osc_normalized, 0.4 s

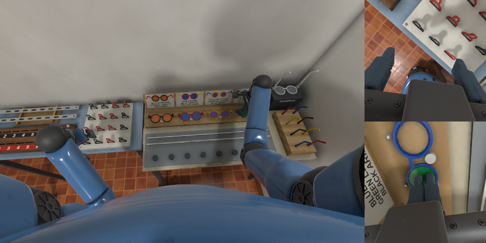R 545 -373 35, 0 0 -100, -100 -1 0, 6. L 372 398 155, 32 20 -93, 53 -85 0, 94. Base. Camera 99 -7 800, 47 -3 -88, -6 -100 0

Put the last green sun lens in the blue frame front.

[-0.477, 0.030, 0.069, 0.002, -0.003, 0.000, -0.21, 0.000, 0.000, 0.000, 0.000, 0.000, 0.000, -1.00, -0.003, 0.002, 0.000]
